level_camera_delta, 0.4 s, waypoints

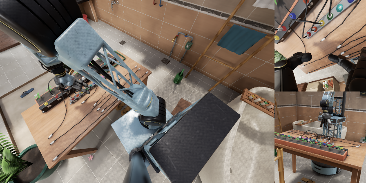R -516 637 360, -12 98 -16, 98 14 13, 48, tips 0 -37 158, 30 125 157, 0 35 160, -30 125 157. Base. Camera 830, 0 87 49, 100 0 0

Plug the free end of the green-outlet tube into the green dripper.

R496632492525470482499t500500500i500500500m500500500r500500500 B500500500
